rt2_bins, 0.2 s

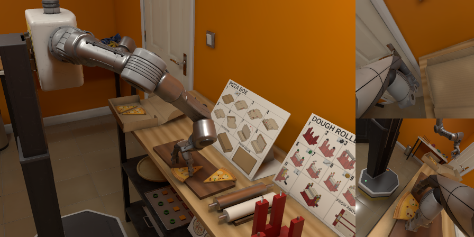R 400 -468 46, -1 3 -100, -11 99 3, 85, tips 10 0 134, 26 102 135, 7 102 135, -11 44 71. L 580 326 147, 8 -16 -98, -96 -26 -4, 0, tips 22 -47 87, 18 -52 135, 7 -48 81, -11 -43 71. Base. Camera -99 -1467 810, 39 81 -44, 90 -43 0

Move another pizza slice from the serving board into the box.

0 128 127 121 128 128 130 46 128 128 128 128 128 128 128 128 128 128 128 128 128 128 128 128 128 128 255 128 128 128 128 128 128 128 128 128 128 128 128 128 128 128
